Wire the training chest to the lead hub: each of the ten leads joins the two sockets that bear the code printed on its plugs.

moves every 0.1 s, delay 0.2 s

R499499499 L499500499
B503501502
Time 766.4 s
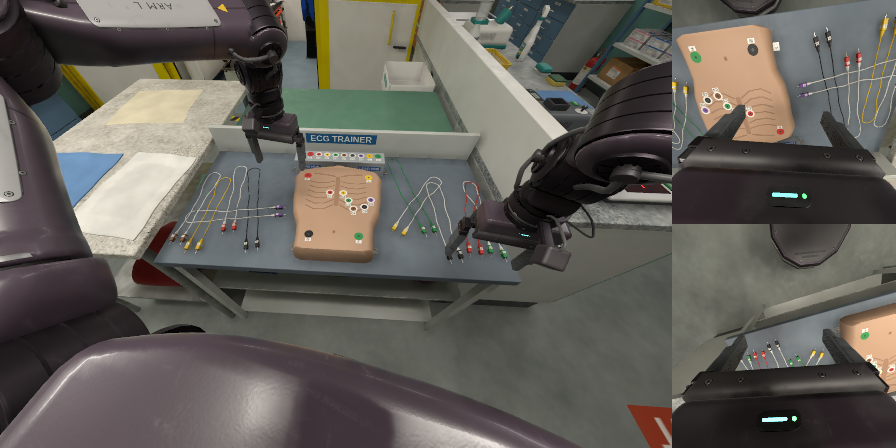C553 R567600301500600500403500526110e613516244 L462598370500600500404500526110e418516309

B509502506
R499500500 B518504511
B527507516
B535509521
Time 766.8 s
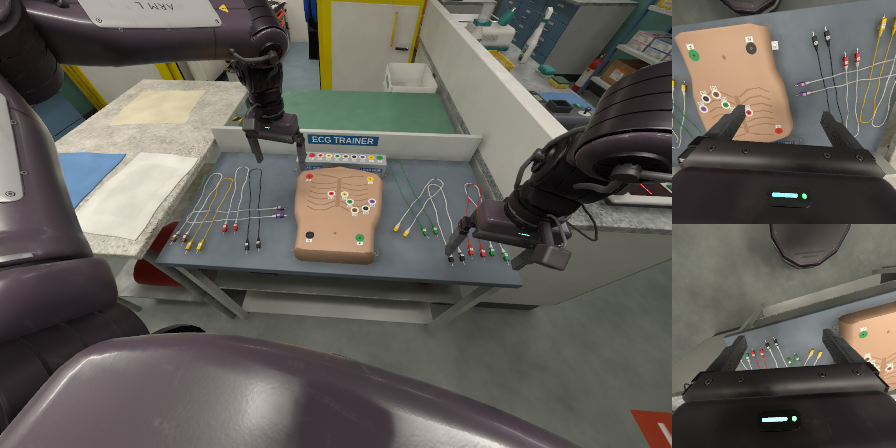C553 R567600301500600500403500526110e613516246 L462598371500600500404500526110e418516311

L498501502 B540510524
B543511527
B544511528
B543511527
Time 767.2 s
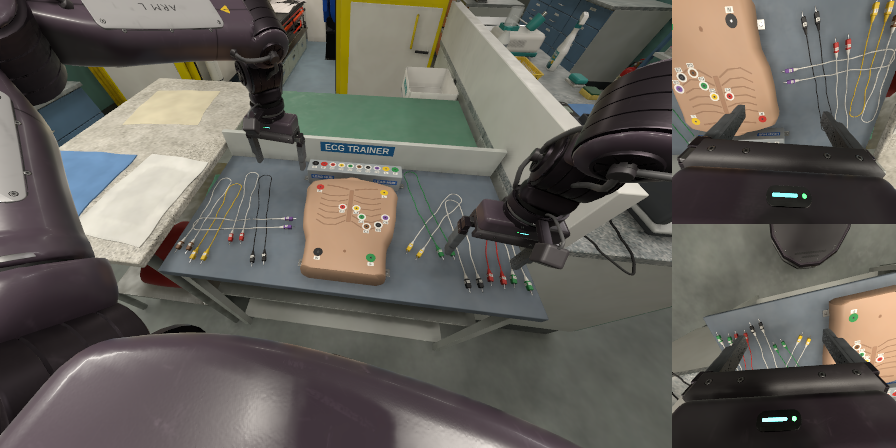C553 R567600301500600500403500526110e613516244 L462598370500600500404500526110e419516310

B540510525
B535509522
B529507519
B522506514
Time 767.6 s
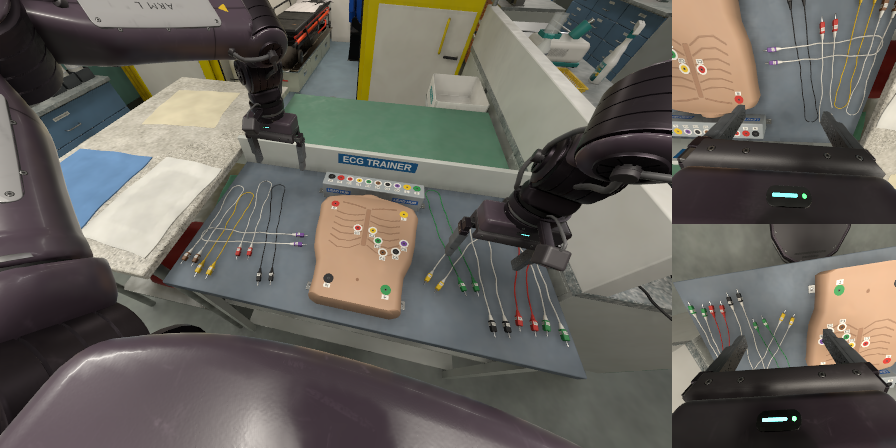C553 R567600300500600500403500526110e613515243 L462598370500600500404500526110e418516309

B514503508
hold
hold
hold
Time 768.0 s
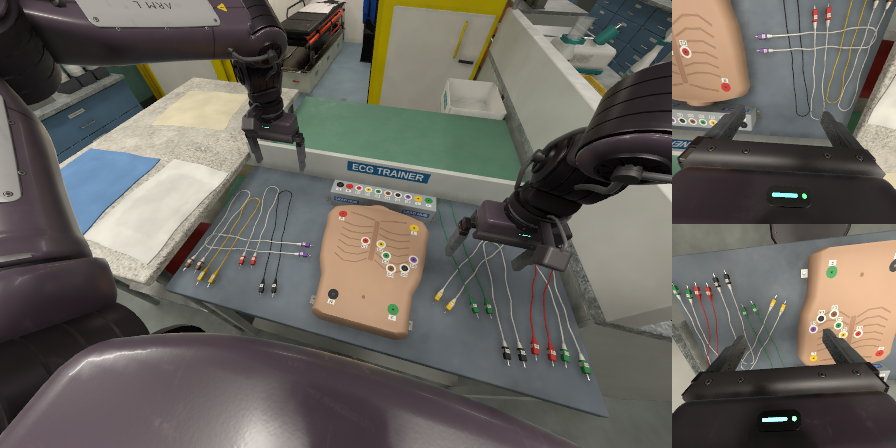C553 R567600300500600500403500526110e613516243 L462598370500600500404500526110e418516309

hold
hold
hold
hold
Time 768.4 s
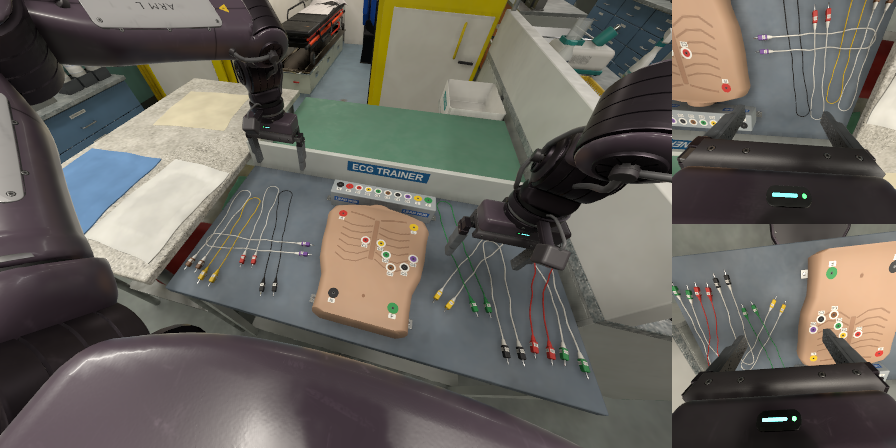C553 R567600301500600500403500526110e613516245 L462598370500600500404500526110e419516310

hold
hold
hold
R499494499e500495501 L499495499e503495501
R499486499e500487501 L499487499e503487501
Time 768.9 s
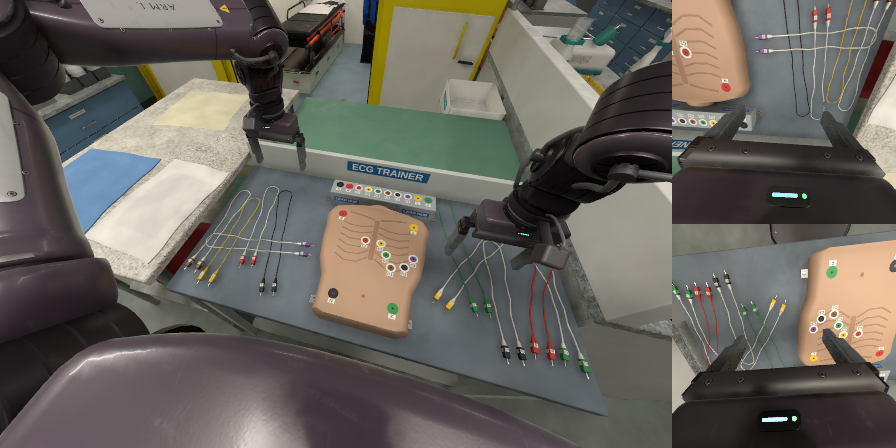C553 R567600301500600500403500526110e613516245 L462598370500600500404500526110e418516310

R499479499e499481501 L499479499e503481501
R498475499e499479501 L498474499e503479501
R498476499e499479501 L498476499e503479501
R499479500e499480501 L499479499e503481502
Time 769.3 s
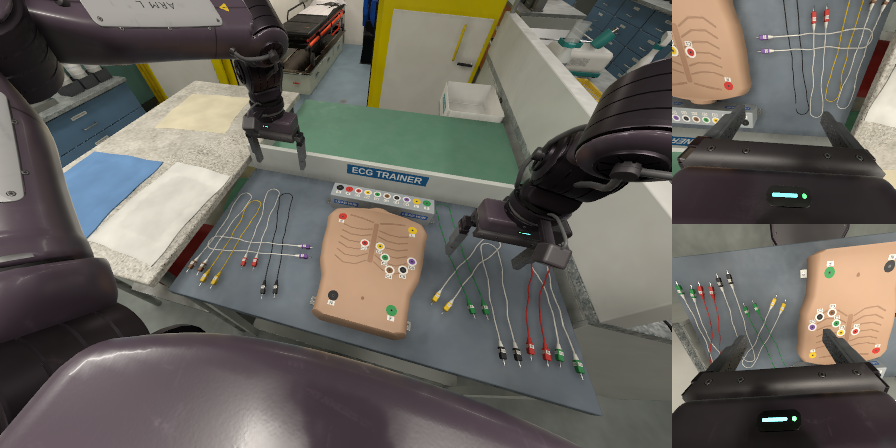C553 R567599301500600500404500526110e613514244 L462597370500600500404500526110e419514310

R499481500e499481502 L499482499e503482502
R499480499e500481502 L499481499e502481502
R498481499e500480502 L499482499e502481502
R498487499e500483503 L499488499e502484503
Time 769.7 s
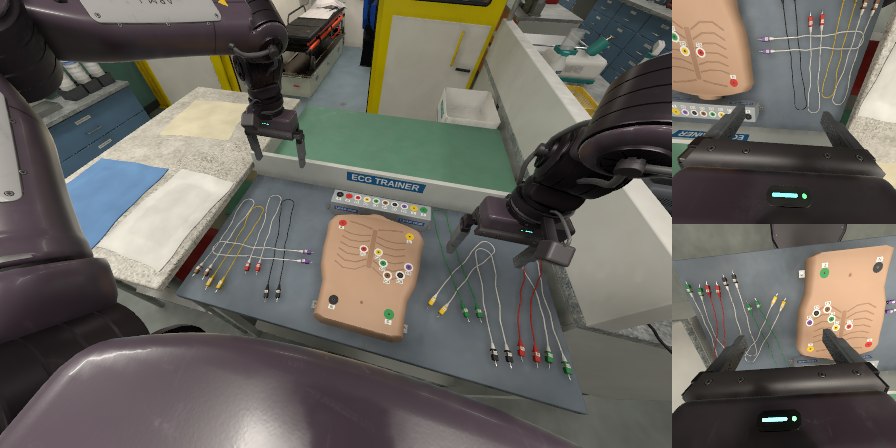C553 R567598301500600500403500526110e613514244 L462596370500600500404500526110e419514310

hold
hold
L498500499
hold
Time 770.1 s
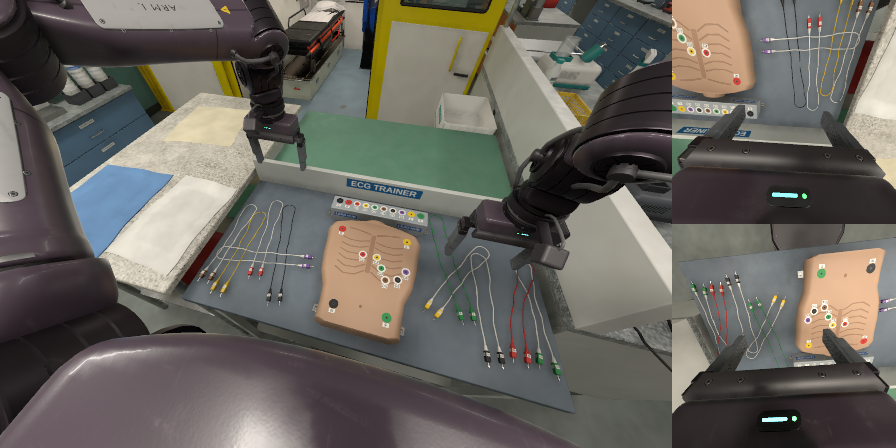C553 R567600301500600500403500526110e613516245 L462599371500600500404500526110e419516310

hold
R499508499502489503460 L499508496501505498460
R499519500504477506460 L501517493503511496460
R499525499505470509460 L503523490504514494460
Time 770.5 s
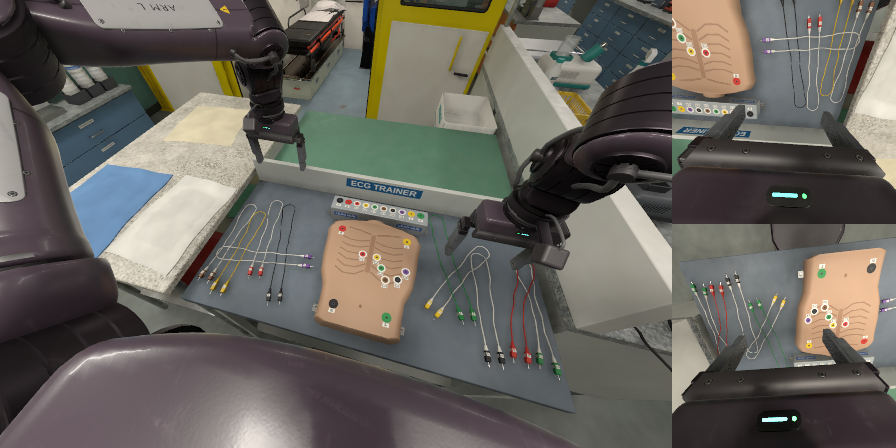C553 R567600301499600500403499524110e614517244 L462599370500600500404500527110e417517310

R499527500505467510460 L504526490504516493500
R499530500506466510460 L504528489504516493500e477525499
R500531501506465509460e512530495 L503529489504516493460e476530500
R500531500506465509460e511533499 L502530489504516493460e479528498
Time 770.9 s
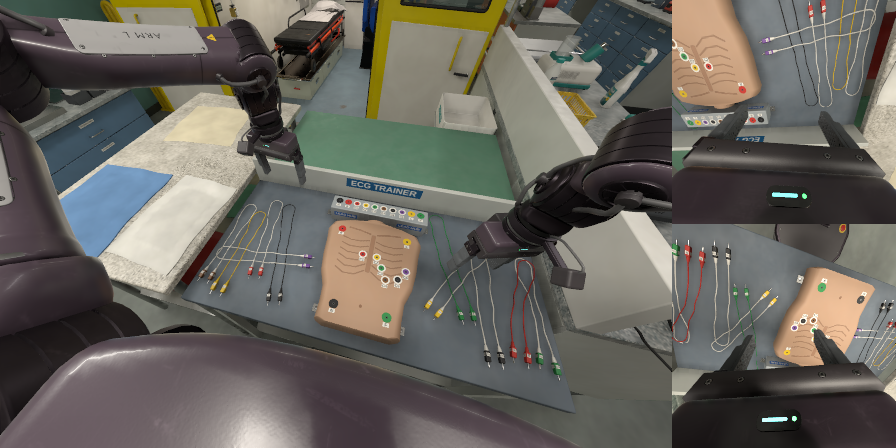C553 R567612302484599504404485477071e620527239 L464609367510599505413506548089e407524309

R500531500506465510460e507528502 L503529490504516493460e482526497
R500531500506465510471 L503529489504516494461e486523497
R499531501506465510500e500517513 L503529489504516494500
R499531500506465510500e497515518 L503530489504516493500
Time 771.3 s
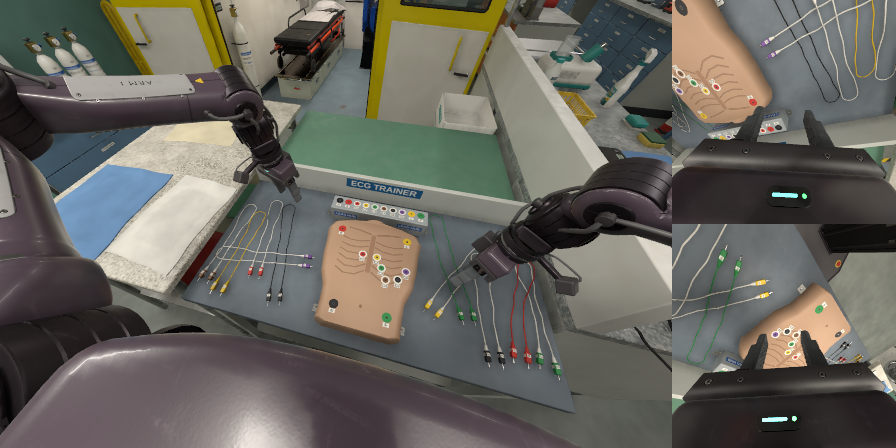C553 R568627302468595499432477430033e623539240 L466623362521598507428511569043e398536307

R500532500506465510500e494512523 L503530489504516493500e490522497
R500531500507465509500e492515526 L503529489504516493500
R499531500507465510500 L503529489504516493500
R500531500506465510500e485517533 L504529489505516493500
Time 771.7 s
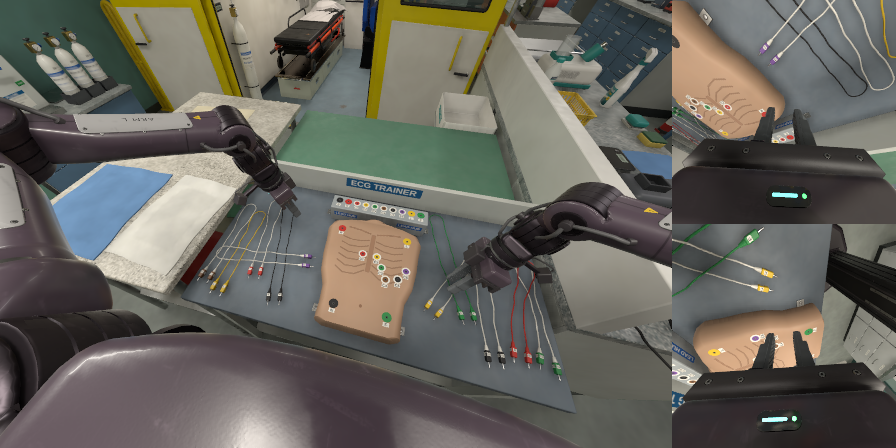C553 R568641302457589487482477404025e621546249 L468636357532595506449512585026e393544305

R500531500506465509500 L503530489504516493500e499519500
R499531500506465509500e477518536 L503530490504516493500e500520501
R500531501506466510500e474523533 L503529490504516493500
R500530500506470509500e476523530 L503529489504516494500
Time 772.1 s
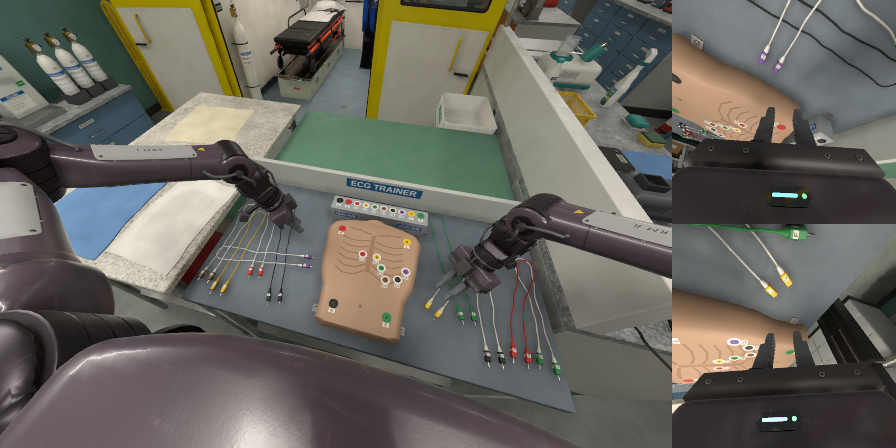C553 R569655303455584471536487408025e613553264 L470650353543590502473511596026e392552305

R500527500505476506500e477521524 L504529489505516494500
R500523500503486503500e483520515 L503528490505516493500e506519504
R499517500 L502525491504516493500e508519506
R499509499 L502521492503514494500e510514507
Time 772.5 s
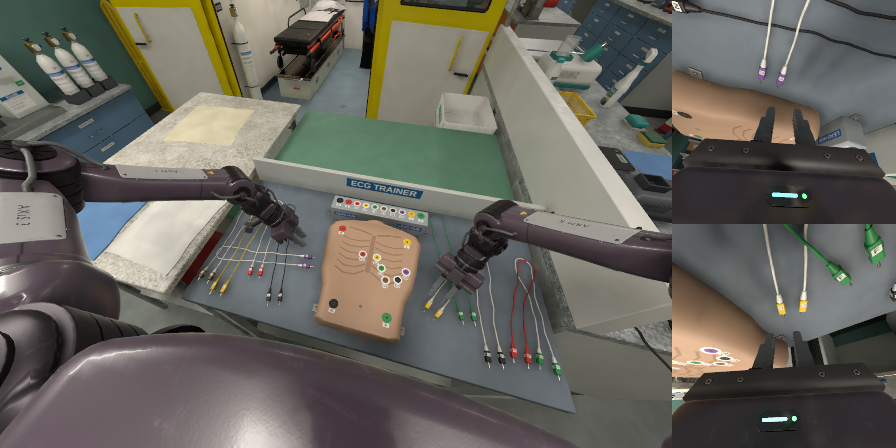C553 R569668303460582459571500430025e604562274 L472663348551586496498505600026e394558306

L502516494503511496500
L500509496502506498500
L499503498
hold
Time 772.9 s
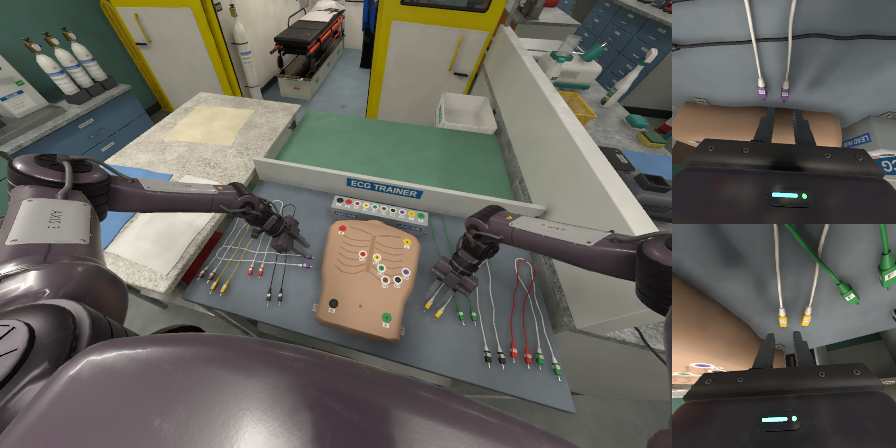C553 R569672303460582459572500431025e603564274 L473672346556582489518501598026e397562308

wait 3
L498499499
R498499498
hold
hold
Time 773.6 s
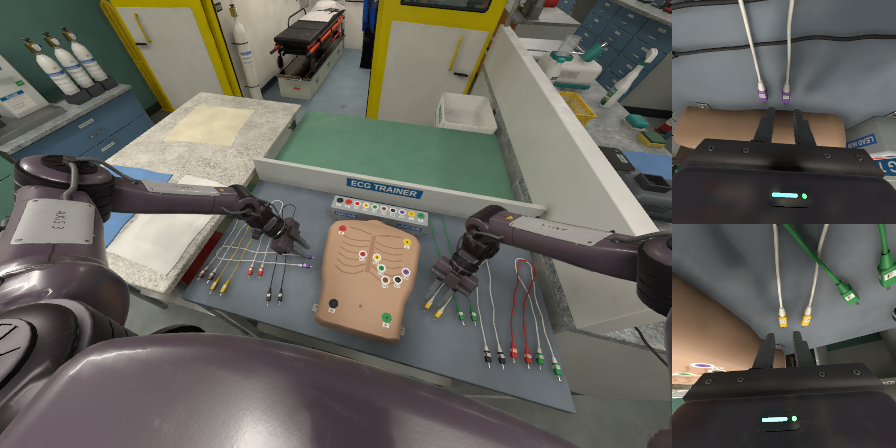C553 R569672303460582459572500431025e604564274 L473672346556582490518500598026e397562308

hold
R498507498
R497514497
R498516498500499500500
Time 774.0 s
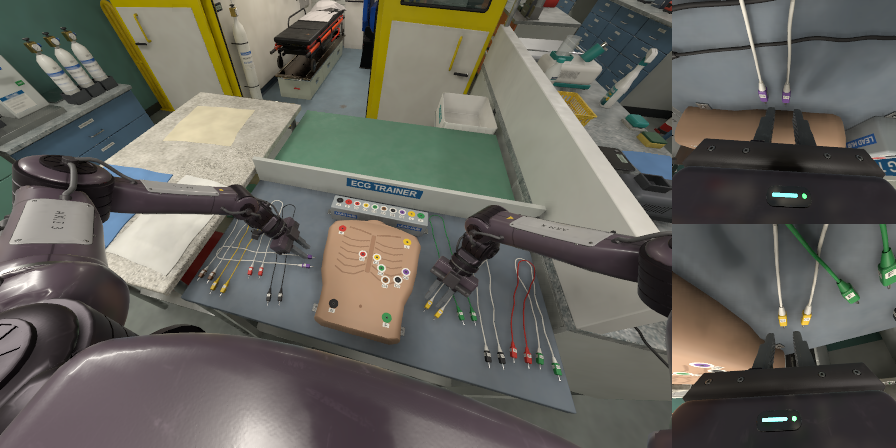C553 R569673303460582459572500431025e603565274 L473672346556582490518500598026e397562308

R499513499
R499509499
R499505500
hold
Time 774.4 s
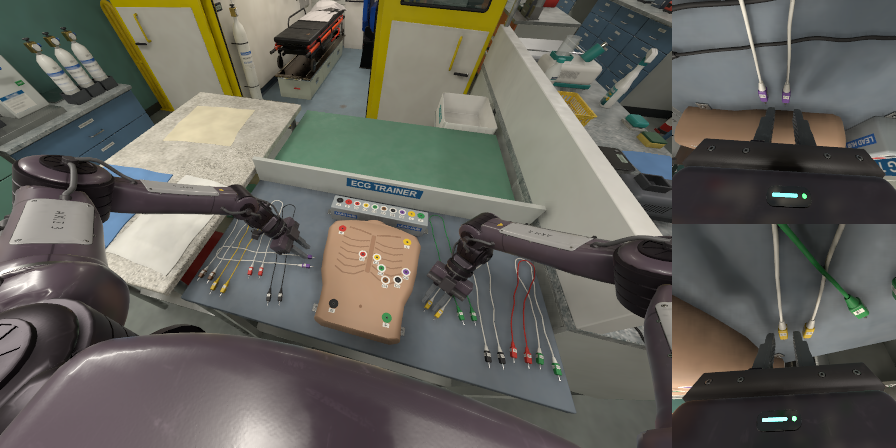C553 R569679302460582458573500431025e601569276 L473672346556582490518500598026e397562308

hold
R499499499500500500474
hold
hold
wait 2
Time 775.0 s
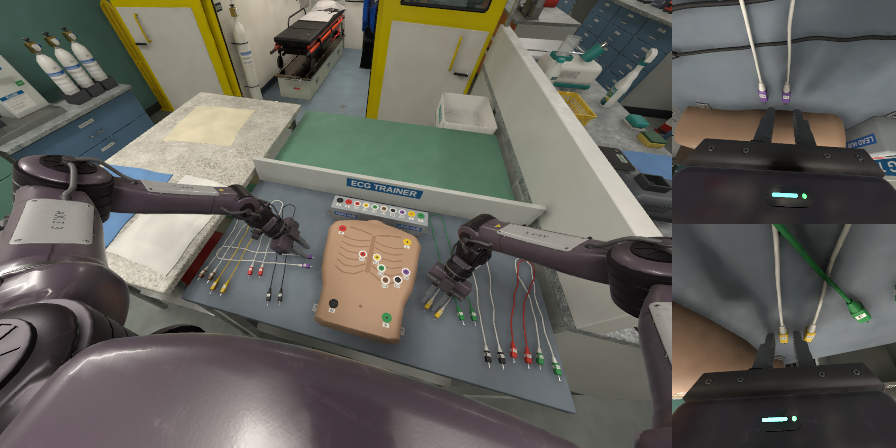C553 R569680302460582458573500431020e600569276 L473672346556582490518500598026e397562308

hold
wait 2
R498490500505499497500
R496479501510497494500
R495472502514496493500
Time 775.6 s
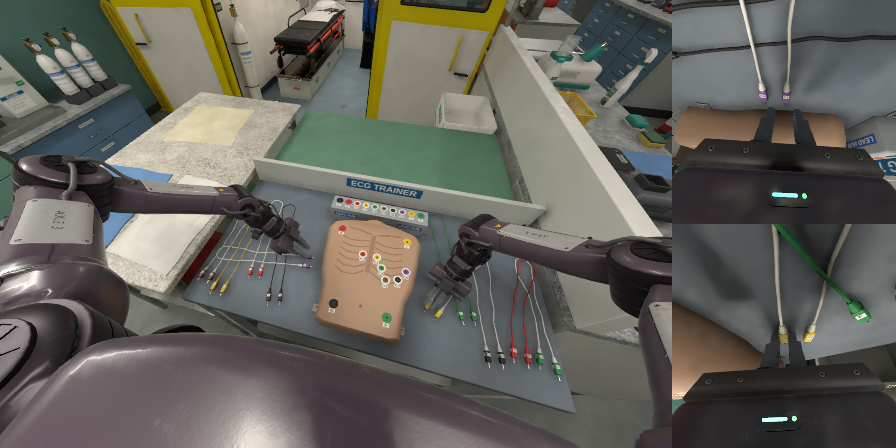C553 R569679302461582459573500431011e603567274 L473672346556582490518500598026e397562308

R494469502515495492500
R493467504516495492500
R492467506516495492500
R489468507516495492500
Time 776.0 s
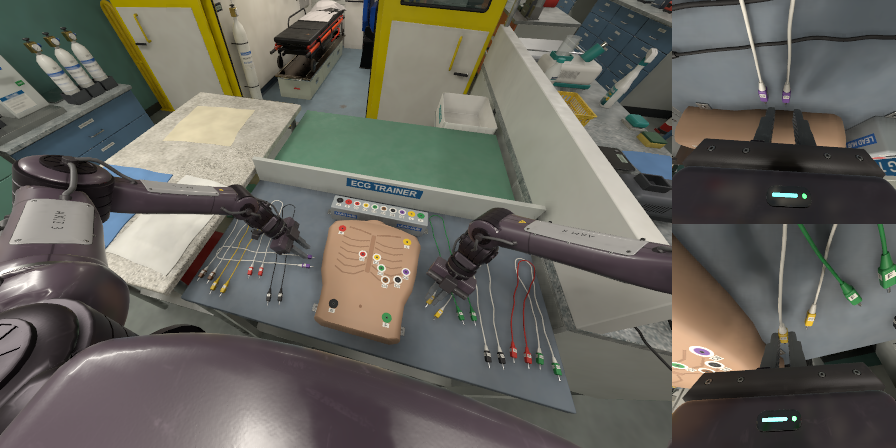C553 R567667304473593476577506437011e613556265 L473672346556582490518500598026e397562308

R488469508515495492500
R486470510515495492500
R484471512516495491500e498483502
R482473513516496491500e494483507
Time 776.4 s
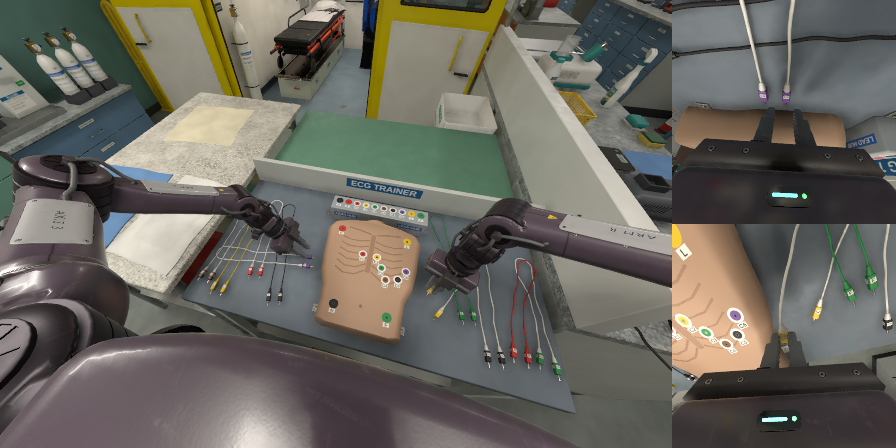C553 R562653308486599498583511445011e616549260 L473672346556582490518500598026e397562309

R481475514516496492500
R479478516516495492500
R478480518516495492500
R476484518515495491500
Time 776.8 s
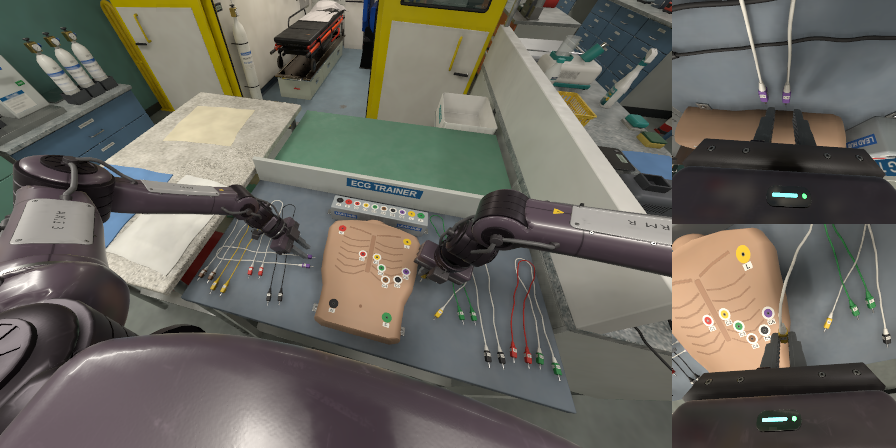C553 R555641314499597522588512454011e612542265 L473672346556582490518500598026e397562309

R475487519516495491500
R474492521516495491500
R473498521516495492500
R474504520516495492500e461507530
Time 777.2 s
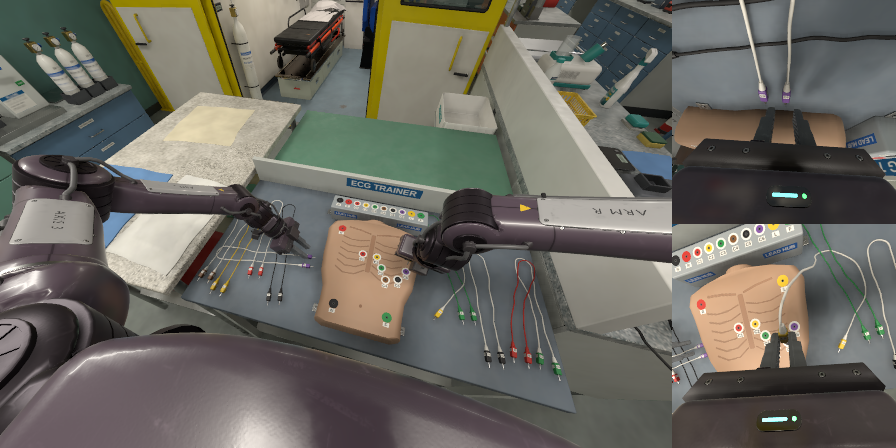C553 R545635323508589545593510464011e601540277 L473672346556582490518500598026e397562308

R475510519516495492500e458512529
R479517516516495492500e460519525
R485523512516496492500e463525519
R491525506514496493500
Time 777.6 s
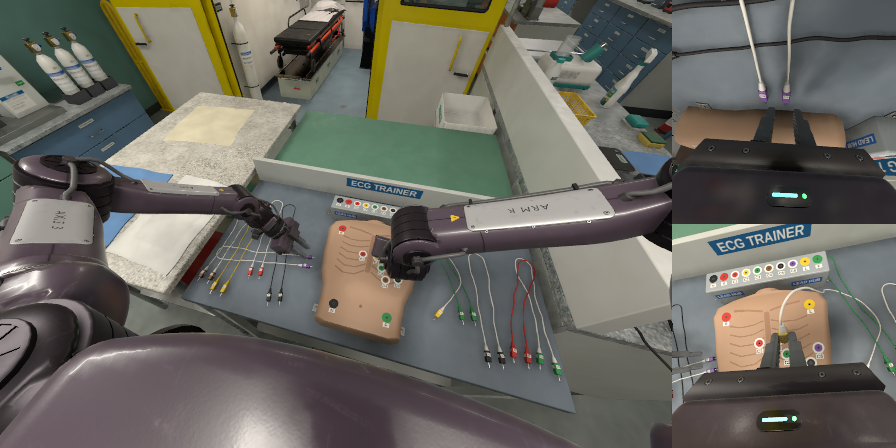C553 R534638332514574566596505473011e583545289 L473672346556582490518500598026e398562308

R496524501511496494500
R499520499507498497500
R500513499
R500506499
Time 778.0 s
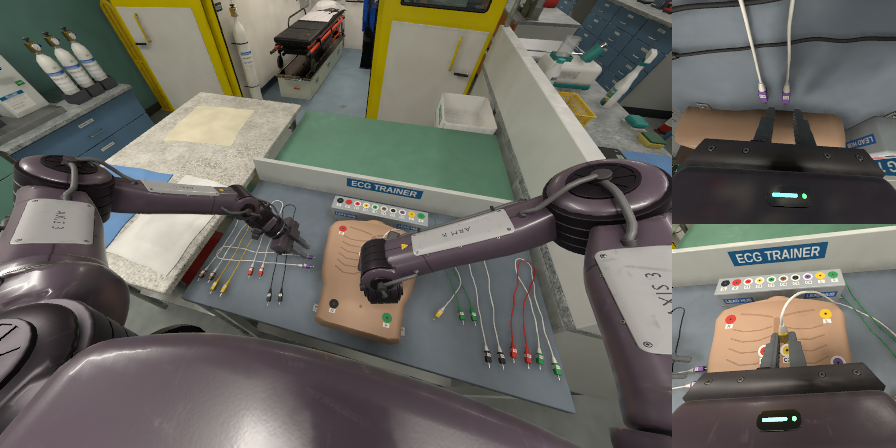C553 R530649335517558579598500479011e573556293 L473672346556582490518500598026e398562308

hold
hold
hold
R500509499 L500508499500498500500
R501517499 L501516499500497500500
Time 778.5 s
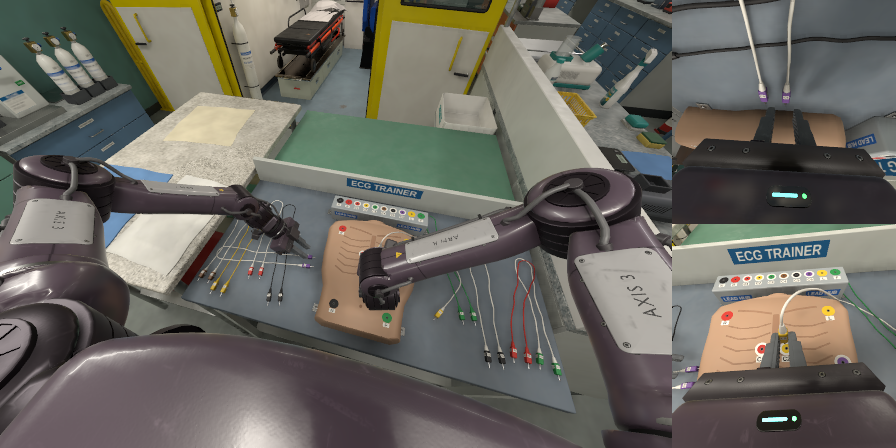C553 R530652335517558580598501479011e573557293 L473672346556582490518500598026e398562308

R500516499 L501517499500498500500
R500511499 L501513500
R499510499 L500508499
R500510499 L499505499500500499474
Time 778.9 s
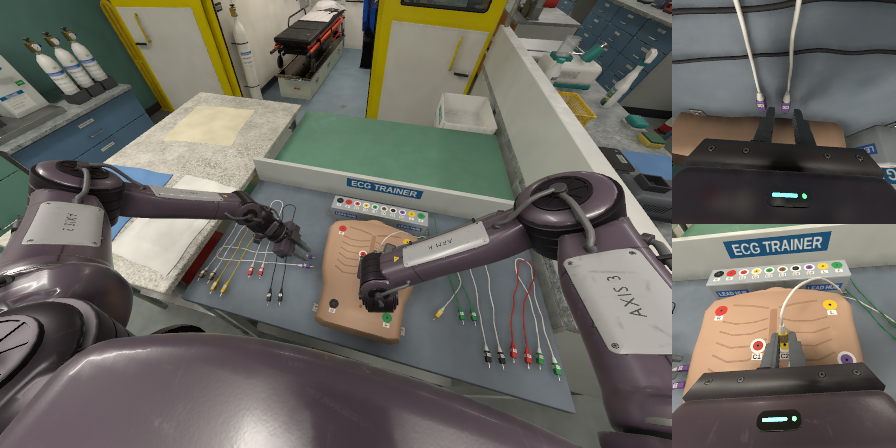C553 R531658335517557580598501479011e570559293 L473678346557582491515500599026e400566309

R500510499 L499502500
R500511499
R500510499
R500512499498500500500
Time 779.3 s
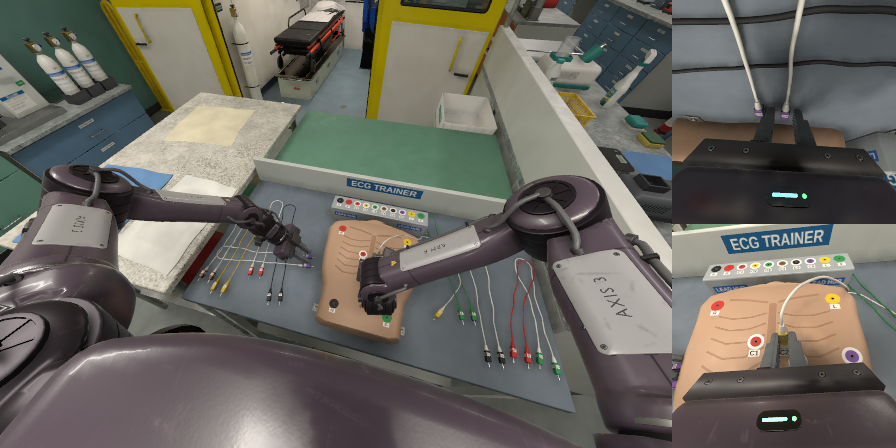C553 R531661336517556581598501479011e569561294 L473680346557581491515500599025e401567310

hold
hold
hold
R500506499497500501510
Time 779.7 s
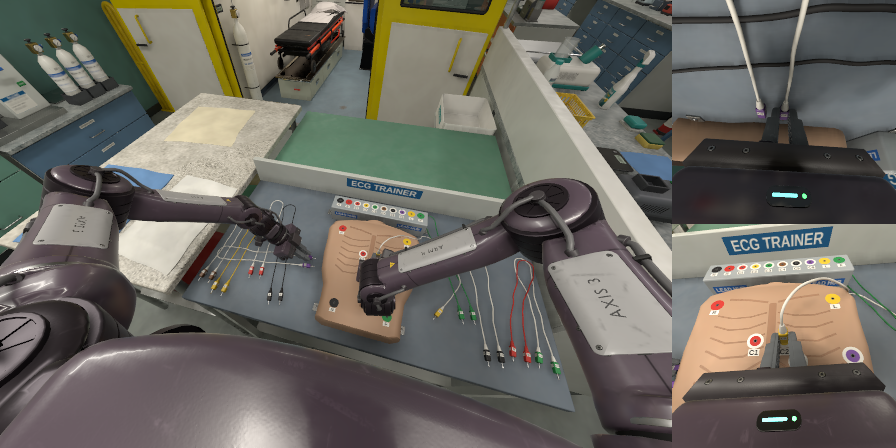C553 R531661337517555582598500479011e568562295 L473680347557581491515500599012e401568311

R500500499 L500499501501500501500
R500499499497500500500 L502491502505503503500
L505481502508507504500
R499499497e497497502 L508472502510510505500
R498498493499500501500 L510467501512511506500e496485500
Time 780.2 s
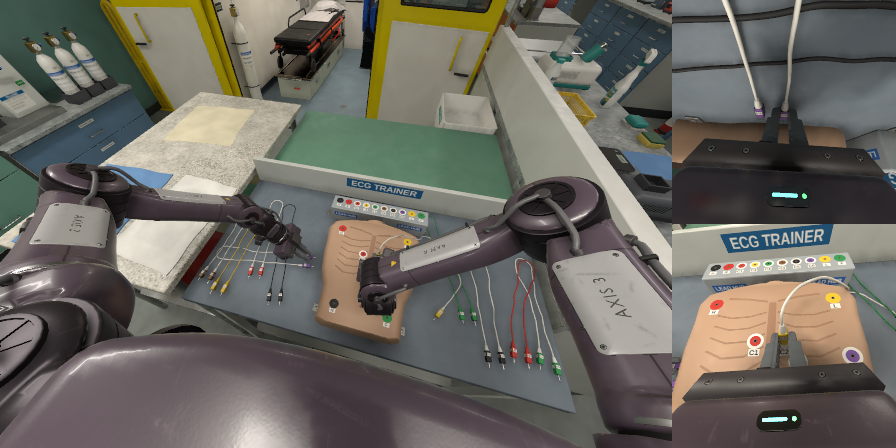C553 R531661335517557580598500479018e569561293 L474677346555583493518496598012e399564309

R497493488495502503500 L512465502513512506500
R497488484491504505500 L515465502513512506500
R500482484489504507500 L519466501512512506500
R503478486487505508500 L522468499512512506500
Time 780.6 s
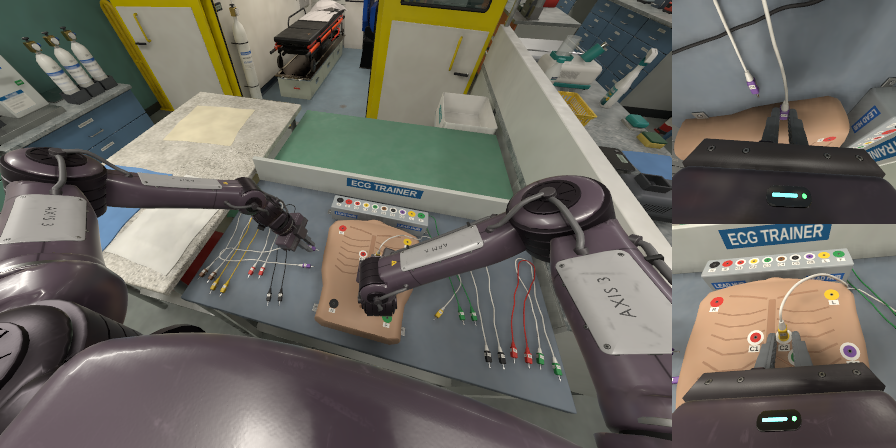C553 R530658332517562576597502477021e573560293 L479663348547588501536481591012e398556309

R506476488485506508500 L525471498513511507500
R509475490485505508504e531473486 L526474497513511507500
R514479489486505508500e534476481 L529477497512512506500
R518485486486506509500e537484477 L532480497512512506500
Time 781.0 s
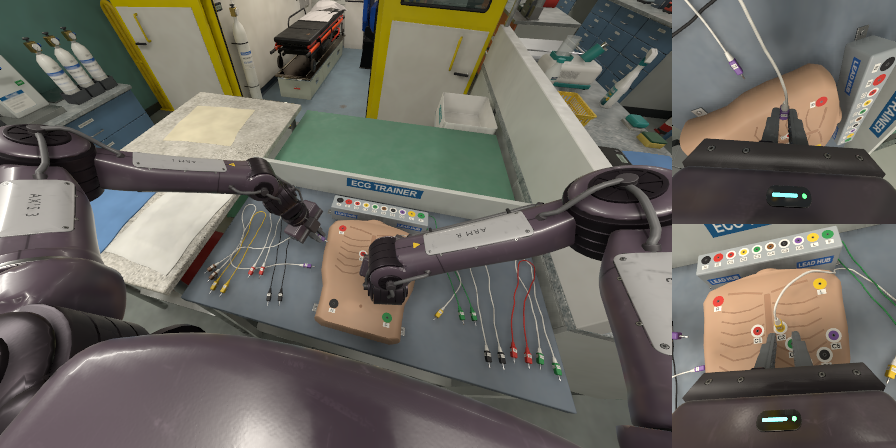C553 R532649326514578561594508468021e586549288 L489649347538592511554469578012e403550313

R522494484486505509500e537490474 L534483496513511506500
R523500483486505508500e534496473 L535486497513511506500e538487516
R523505483486505508500e530501474 L536488497512512506500
R523508483485505508500 L536490499513512506500
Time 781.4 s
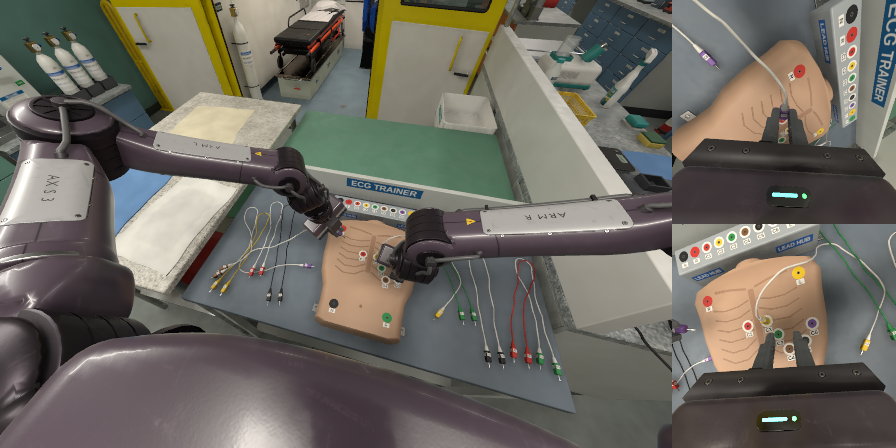C553 R541644320506591542590513459025e601544277 L504641346532592522570461560012e416544319

R523510484485505508500 L536492499513511506500
R521511485486506509500 L536492499513511506500
R521512484486506508500 L536494499513512506500e547493504
R521513484486505508500 L536496500512512506500e547495501
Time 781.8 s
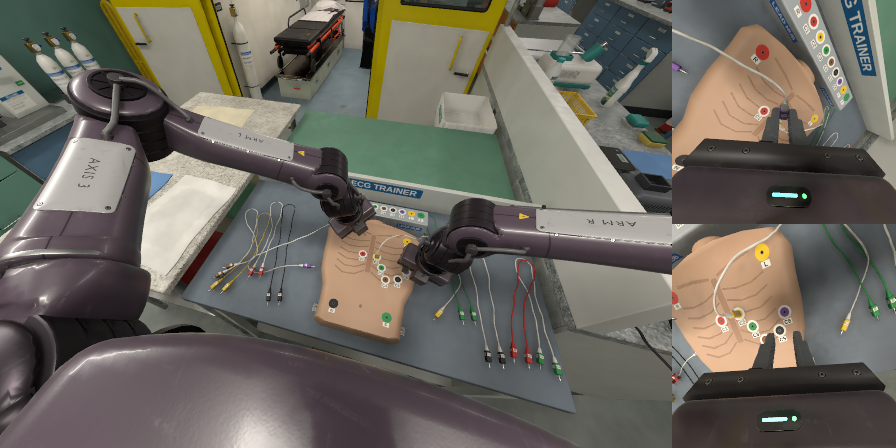C553 R551647313496598520585514449025e612546266 L520637346529589534583459538012e436540324

R520514485486505508500 L536496503512511506500e545497498
R519515485486505508500 L535496507513511505500e543500496
R519517485485505508500 L533497512513512505500e539500494
R518518486485506508500 L531498518513512506500
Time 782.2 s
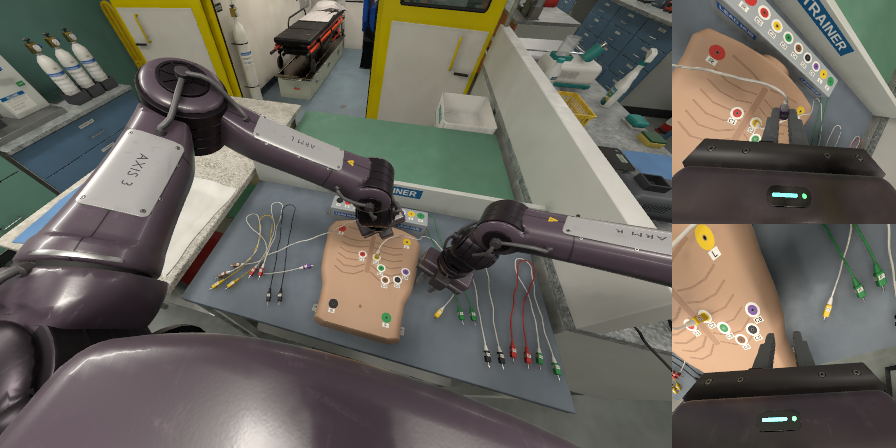C553 R560654307484599499578512439025e616550260 L537635347527584546591462515012e455539323

R517519487486506508500 L526498525513511506500
R516520488486505508500 L521499529512511506500
R514520489486505508500 L515500532512512506500
R512519490486505508500 L511501534513512505500
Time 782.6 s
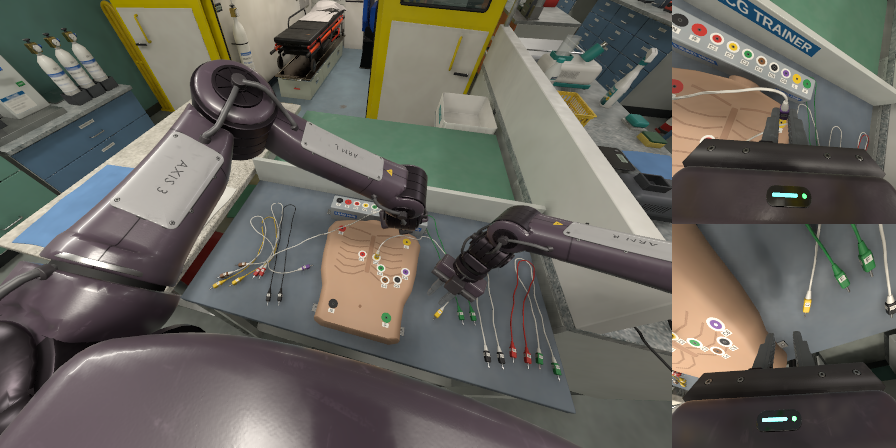C553 R569663301470593480571507430025e615555260 L550635356529577557595471492012e467540320

R509517492488505507500 L509503535513512505500e506516500
R507513494491504505500 L507506535513512506500e502525503
R503507496495502503500 L506514530513512506500e501530502
L505520524513511506500e504533501
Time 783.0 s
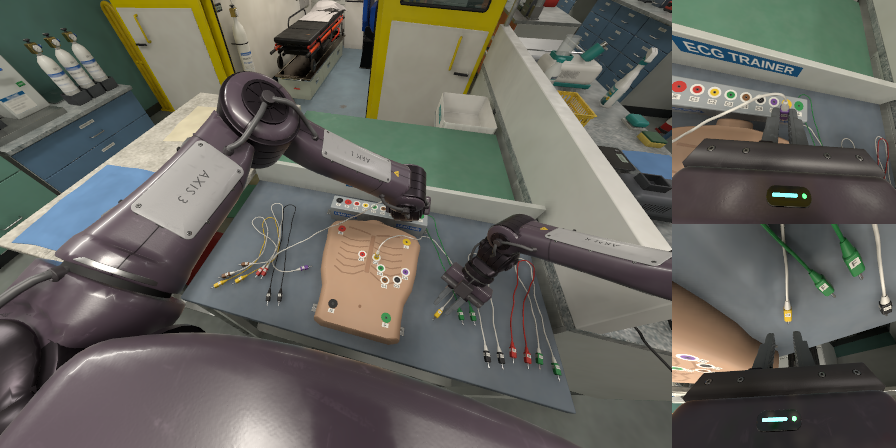C553 R574671297458583465565501424025e611562265 L556636372533568565594483470012e470546319

L502525514511510505500e502533499
L500526506508508503500e499531499
L499521502505504502500e499525498
R499500499 L498514499e502518497
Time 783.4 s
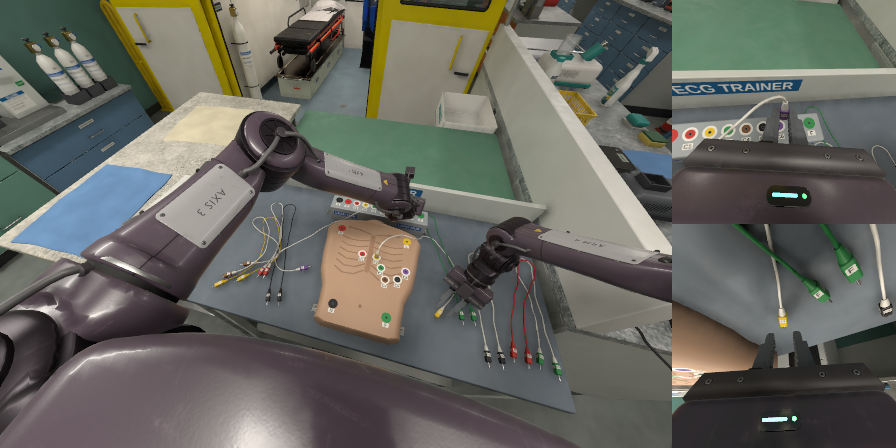C553 R574672296456582463565500424025e611562266 L558646381539559571588498453012e470559320

L499506498
hold
hold
hold
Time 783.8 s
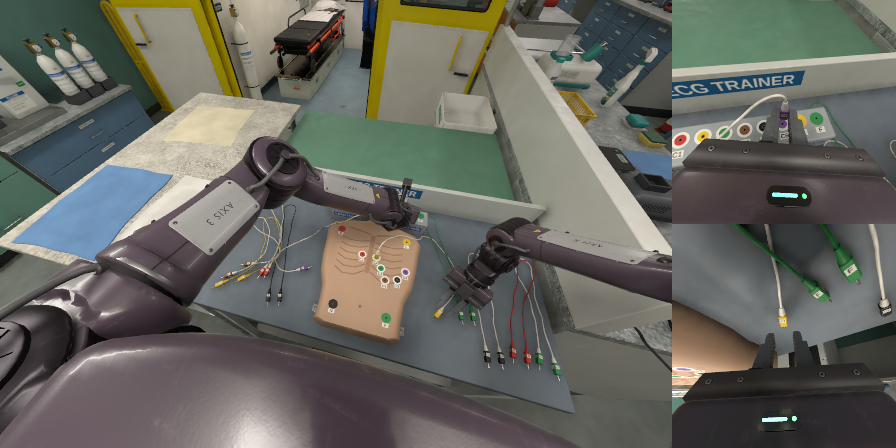C553 R575672296456582463565500424025e611563266 L558651382539558572587501451012e470563319

L498499499
hold
L498499499
hold
L498499499
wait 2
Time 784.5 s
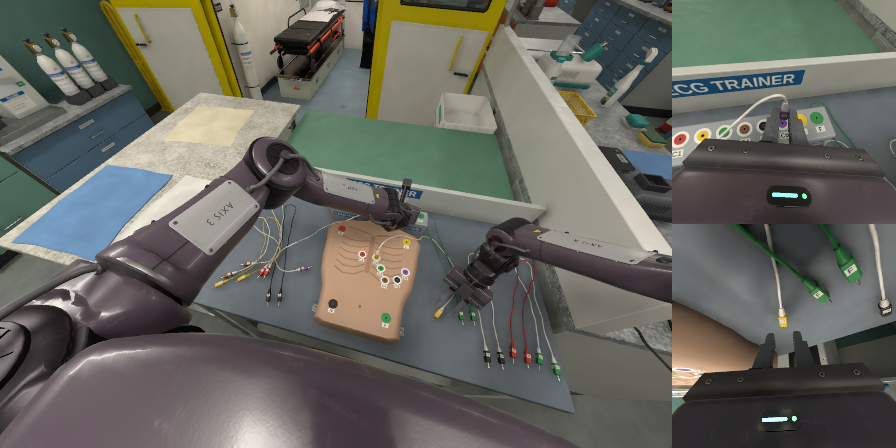C553 R575672296456582463565500424025e611563266 L558652382539558572587500451012e470563319

R498507499500499499500 L499506500e500512498
R498515498500498499500 L500513500e501520496
R498516498 L499514501
R499513499 L499510500500501499500
R499509498 L499509498
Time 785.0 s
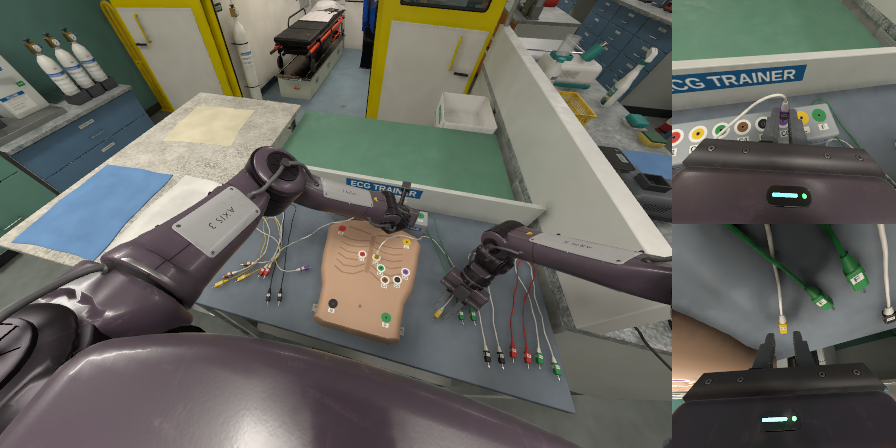C553 R574677296457582462566500425025e609566268 L558656382539558572588500452012e470568318

R499505499500500500474 L498509498e503511496
L498510498e503514496
L498511498
L498512498499500501500
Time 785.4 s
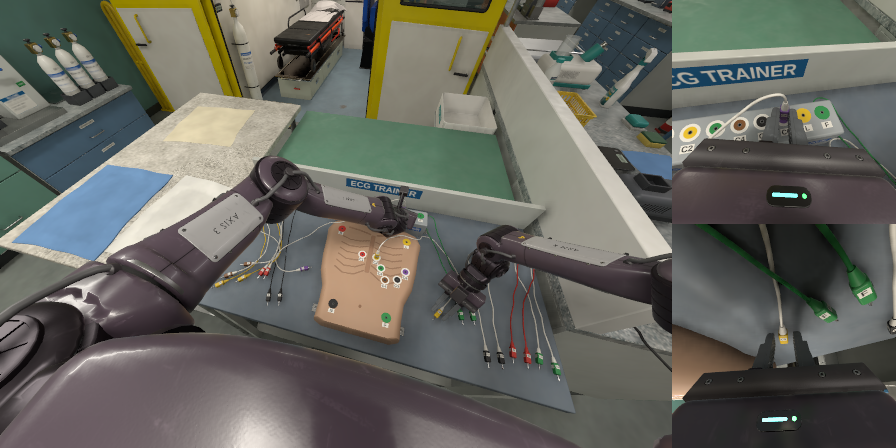C553 R575680296457582462566500425025e607568269 L559659383541556572587500451012e470572318

L498513498
R499500500 L498510498
hold
hold
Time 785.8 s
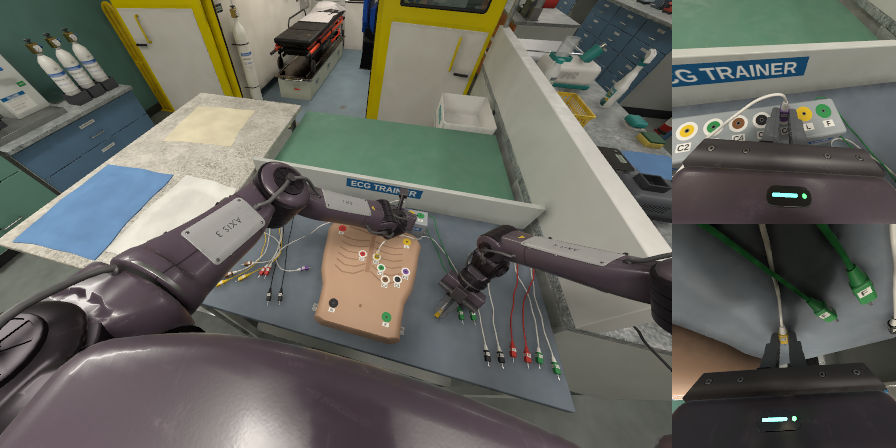C553 R575680297457582462566500425011e608568270 L559660383540556573587500451012e471573318

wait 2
L498505498497500501510
L498500498
L498498498
hold
L497498497500500500500
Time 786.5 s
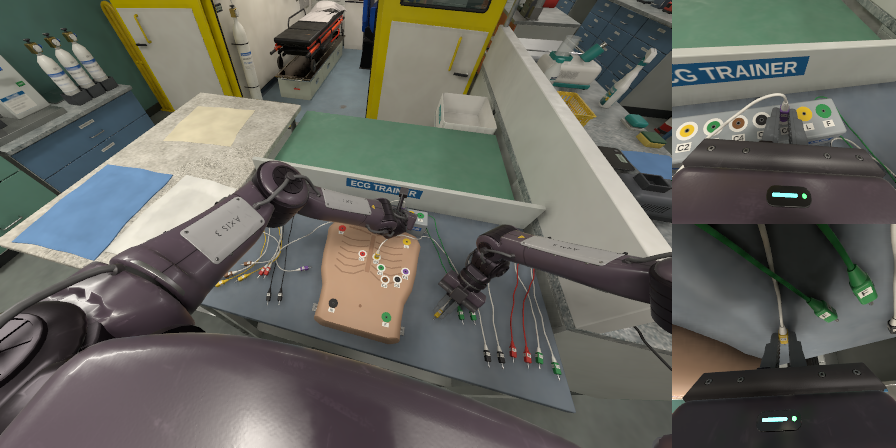C553 R574680296457581461566500425011e607568269 L558660382540557572587500451019e470572317

L496498494
L493494490496496497500
L491489487492492495500
L488483486491489493500
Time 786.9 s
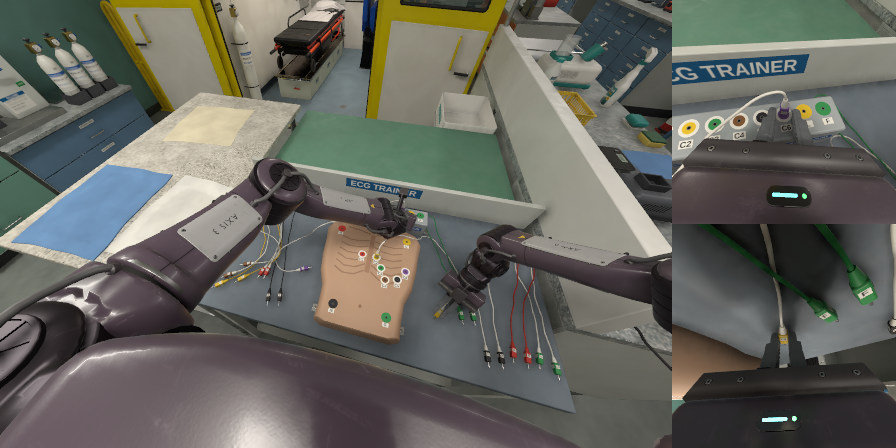C553 R574680296457582462566500425011e607568269 L558659380540558571588499452022e468571319

L486480486490488492500
L484478488489488492500
L483477490488487492504
L480479491488487492500
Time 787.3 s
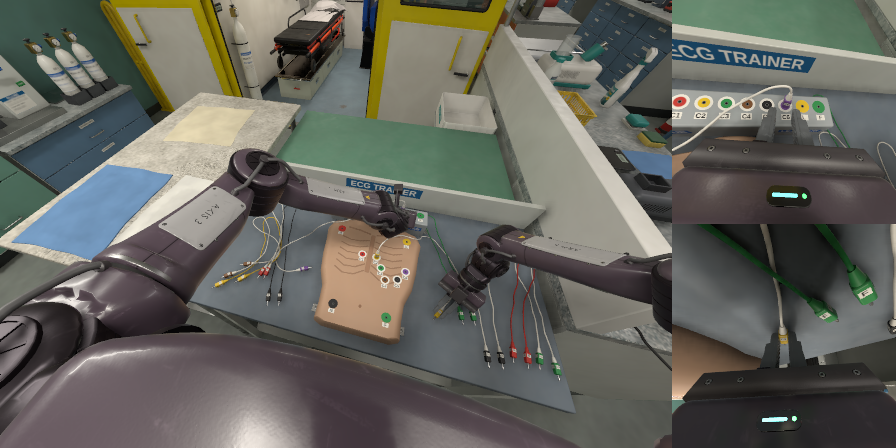C553 R574680296457582462566500425011e607568269 L552652375535564568593483469022e458568322

L477483489489488492500
L475489488489488492500
R499498500501499499500 L473494487488487492500
R498491502505498498500 L472499486488487492500
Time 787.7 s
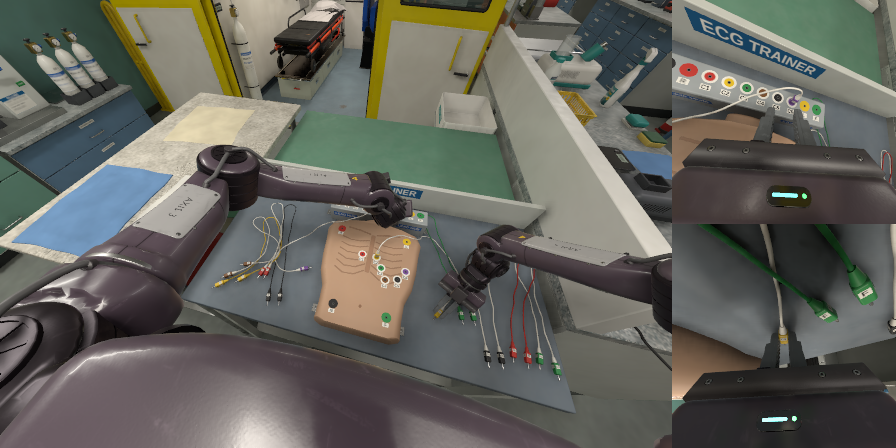C553 R574680296457582462566500425011e607568269 L544643370531572562594468491026e446569323

R496480505509497496500 L472502486489487492500
R493469509511496493500 L473504486489487492500
R490461512513495492500 L473506486489488492500
R487457515513495493500 L472507487489488492500
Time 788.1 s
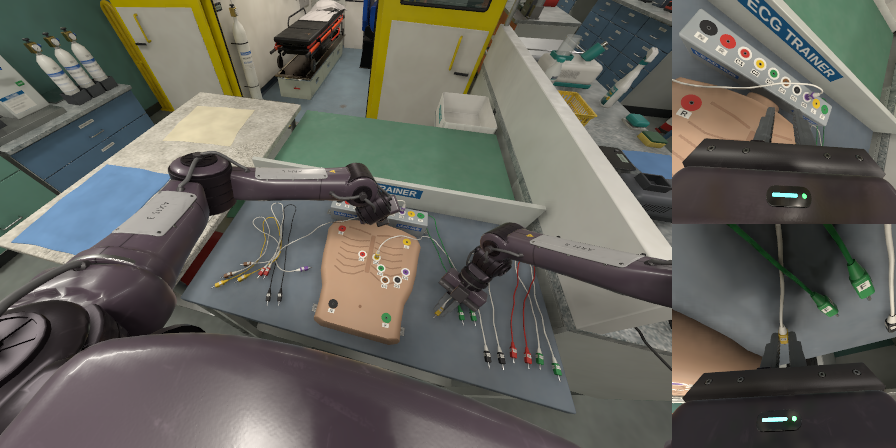C553 R573674298462587468569503427011e612561264 L532643364528579555589457516026e435573322

R483456518513495493500 L472506487488488492500
R478459521513494493500 L473506486488488492500
R473463523513494493500 L473507486489487493500
R468468526513495492500 L473507487489487492500
